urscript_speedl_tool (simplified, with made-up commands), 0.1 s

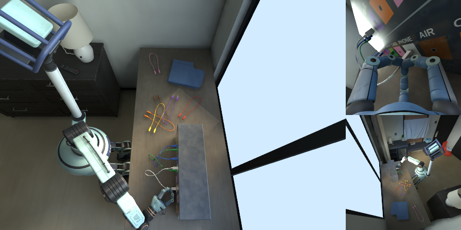R 44 1143 52, 69 -1 73, 31 91 -27, 0, tips 0 -9 133, 5 3 129, -7 7 134. Base. Camera 1208, 4 89 45, 100 -5 0

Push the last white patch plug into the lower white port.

speedl(in_tool([0.013, 0.004, 0.009, 0.00, 0.00, 0.00]), a=5)
rq_move(229)
set_thumb([0.000, 0.000, 0.000])
set_index([0.000, 0.000, 0.000])
set_middle([0.000, 0.000, 0.000])
set_base([0.000, 0.000, 0.00])
